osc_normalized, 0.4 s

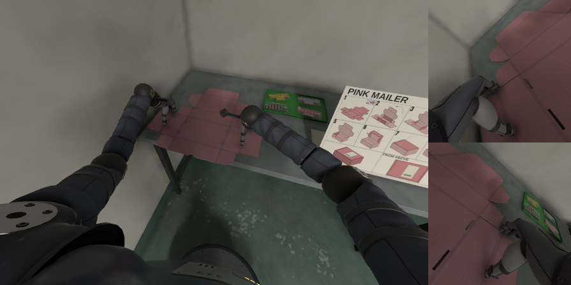R 649 30 17, -5 0 -100, 100 -3 -5, 93, tips 15 -7 124, 21 100 125, 4 102 125, -12 101 122, -28 99 105. L 662 418 17, -5 1 -100, -100 3 5, 92, tips 15 6 124, 20 -99 126, 4 -102 125, -12 -101 122, -28 -100 105. Base. Head 16 51. Camera 123 23 585, 60 18 -78, 28 -96 0

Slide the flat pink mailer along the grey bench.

[-0.297, -0.290, 0.003, 0.002, -0.001, 0.027, -0.88, 0.000, 0.000, 0.000, 0.000, 0.000, 0.000, 0.005, -0.017, 0.001, 0.000, 0.000, 0.000, 0.000, 0.000, 0.000, -0.328, -0.294, 0.000, 0.000, -0.001, 0.010, -0.94, 0.000, 0.000, 0.000, 0.003, -0.015, -0.012, -0.003, 0.008, -0.002, 0.000, 0.000, 0.000, 0.000, 0.000, 0.000, 0.000, 0.000, 0.000, 0.000, 0.000]
